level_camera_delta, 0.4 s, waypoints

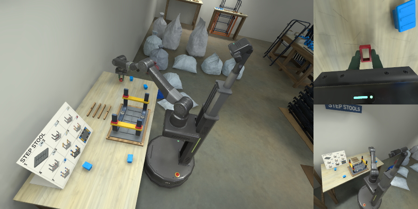R -209 1004 1383, 0 100 0, 99 0 -10, 27. Base. Camera 1047, 11 68 72, 99 -16 0

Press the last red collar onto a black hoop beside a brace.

R570406392500458500473 B500500500
